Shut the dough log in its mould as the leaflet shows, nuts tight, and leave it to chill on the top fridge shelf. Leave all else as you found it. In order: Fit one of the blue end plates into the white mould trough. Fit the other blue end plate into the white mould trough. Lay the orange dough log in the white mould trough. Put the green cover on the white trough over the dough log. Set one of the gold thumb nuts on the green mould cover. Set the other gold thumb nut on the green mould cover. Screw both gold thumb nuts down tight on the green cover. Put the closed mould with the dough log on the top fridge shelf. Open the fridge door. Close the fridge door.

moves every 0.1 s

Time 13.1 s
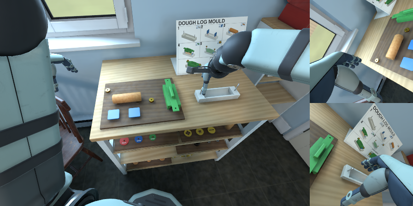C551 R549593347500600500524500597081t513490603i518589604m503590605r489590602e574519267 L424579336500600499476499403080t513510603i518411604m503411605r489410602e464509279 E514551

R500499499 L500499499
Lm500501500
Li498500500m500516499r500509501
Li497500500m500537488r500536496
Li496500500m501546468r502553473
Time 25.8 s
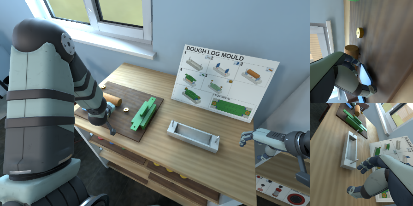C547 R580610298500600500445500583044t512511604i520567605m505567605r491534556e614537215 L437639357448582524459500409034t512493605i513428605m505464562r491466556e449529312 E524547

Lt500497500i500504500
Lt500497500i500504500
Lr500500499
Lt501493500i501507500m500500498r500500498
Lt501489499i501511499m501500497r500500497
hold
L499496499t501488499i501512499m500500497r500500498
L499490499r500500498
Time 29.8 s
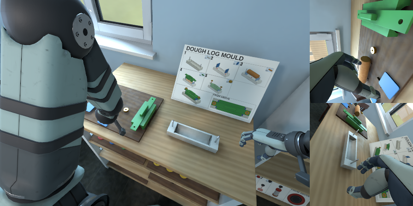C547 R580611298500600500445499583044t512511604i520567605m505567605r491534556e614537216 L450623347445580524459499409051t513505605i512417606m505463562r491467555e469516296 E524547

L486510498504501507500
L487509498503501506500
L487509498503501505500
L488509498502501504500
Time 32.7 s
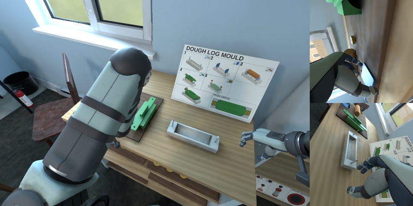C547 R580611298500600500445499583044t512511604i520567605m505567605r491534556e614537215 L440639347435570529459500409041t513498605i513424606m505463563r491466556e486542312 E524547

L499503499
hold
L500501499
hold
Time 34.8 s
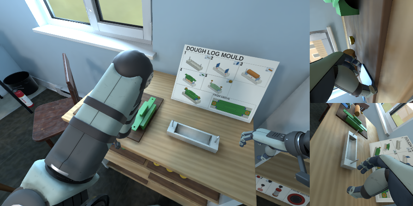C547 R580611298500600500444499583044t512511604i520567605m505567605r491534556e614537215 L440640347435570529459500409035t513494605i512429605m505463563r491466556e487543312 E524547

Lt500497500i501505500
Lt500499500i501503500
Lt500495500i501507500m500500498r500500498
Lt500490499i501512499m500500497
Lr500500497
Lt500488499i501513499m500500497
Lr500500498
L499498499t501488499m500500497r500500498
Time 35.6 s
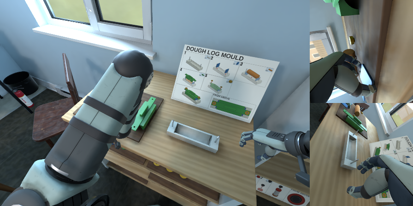C547 R580611298500600500445499583044t512511604i520567605m505567605r491534556e614537215 L440640347435570529459500409033t513493604i512431605m505463559r491466552e487543312 E524547

L499496499r500500498
L499492500
L499489500m500500498r500499498
L500487501
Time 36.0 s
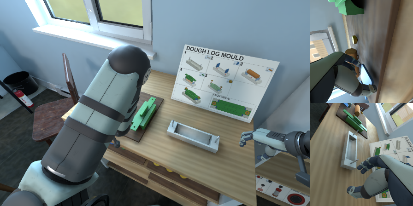C547 R580611298500600500445499583044t512511604i520567605m505567605r491534556e614537215 L440638347435570529459500409032t513493604i512431605m505463556r491466550e485539310 E524547

L500486502
L501486503m500500498r500499498
L501488503
hold
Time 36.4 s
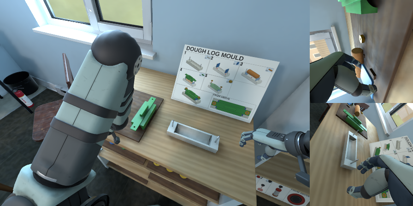C547 R580610298500600500444499583044t512511604i520567605m505567605r491534556e614537215 L441632348435570529459500409032t513493604i512431605m506463554r491465548e482531307 E524547

L500498500
hold
hold
L501483499499499498500
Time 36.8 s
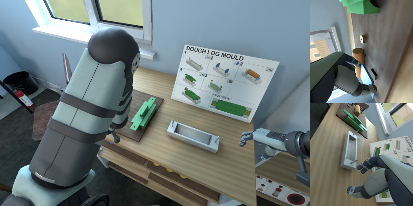C547 R580611298500600500445499583044t512511604i520567605m505567605r491534556e614537215 L441632348435571529459500409032t513493604i512431605m506463553r491464547e481531307 E524547

L504466498497499494500
L511459495495499489500
L519461493493499486500
L530473492492499485500
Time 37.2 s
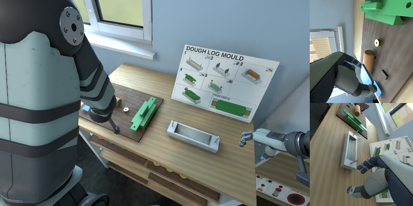C547 R580610298500600500444499583044t512511604i520567605m505567605r491534556e614537215 L447617347446581523460499408032t513493604i512431605m506463553r491464547e465511290 E524547

L538486492491499483500
L541494492491498483500
L540496491491498483500
L539496490491498483500
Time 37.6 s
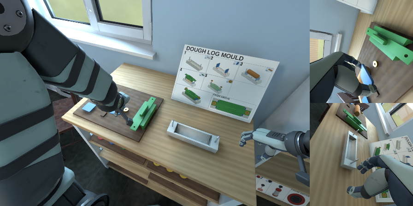C547 R580611298499600500444500583044t512511604i520567605m505567605r491534556e614537215 L465613343467594511462497408032t513493604i512431605m506463553r491464547e459506281 E524547

L538495490491498483500
L539495490491499483500
L540496490491499482500
L539497490491498482500
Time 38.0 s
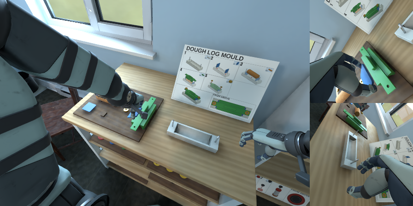C547 R580610298500600500445499583044t512511604i520567605m505567605r491534556e614537216 L483612339492600497463494407032t513493604i512431605m506463553r491464547e455506280 E524547

L538497491491498483500
L539497490491499483500
L540496490491499483500
L540497490491498482500
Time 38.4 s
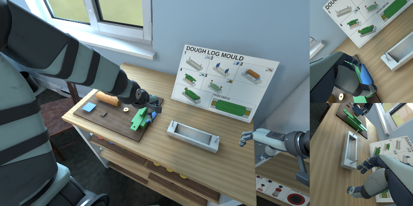C547 R580611298500600500445499583044t512511604i520567605m505567605r491534556e614537215 L501610334516597484464491407032t513493604i512431605m506463553r491464547e452507285 E524547

L541499490491498482500
L544502489491499483500
L547506488491499483500
L549510488491498483500
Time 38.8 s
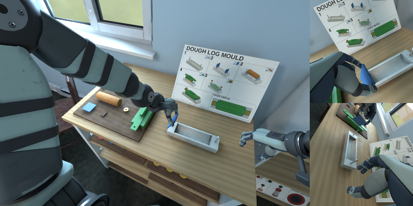C547 R580610298500600500445499583044t512511604i520567605m505567605r491534556e614537215 L519610330538589473463488408032t513493604i512431605m506463553r491464547e454512294 E524547

L549511488492498483500
L549511487492499482500
L548511487491499483500
L544512488492498485500
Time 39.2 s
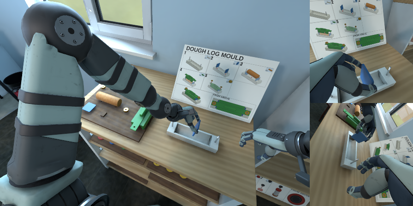C547 R580611298500600500445499583044t512511604i520567605m505567605r491534556e614537215 L544615324561570463462485409032t513493604i512431605m506463553r491464547e463523307 E524547

L537514490495499488500
L527515492497499493500
L517514494
L510510496500500499500
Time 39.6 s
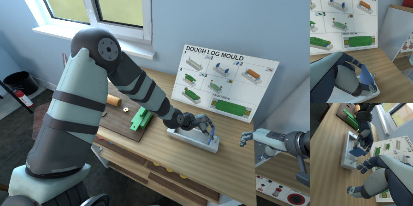C547 R580611298500600500445499583044t512511604i520567605m505567605r491534556e614537215 L556620321569560460462484409032t513493604i512431605m506463553r491464547e472533312 E524547

L506508498t499488500m500499499r500499499
L502504499
hold
hold
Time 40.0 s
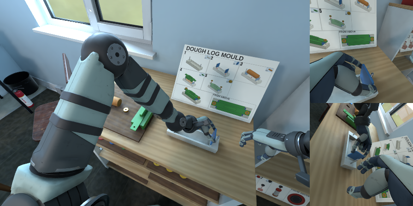C547 R580611298500600500445499583044t512511604i520567605m505567605r491534556e614537215 L559624321569560460462484409033t512493605i512431605m505462552r491464546e474535313 E524547

hold
hold
Lt501487499
hold
L498499500
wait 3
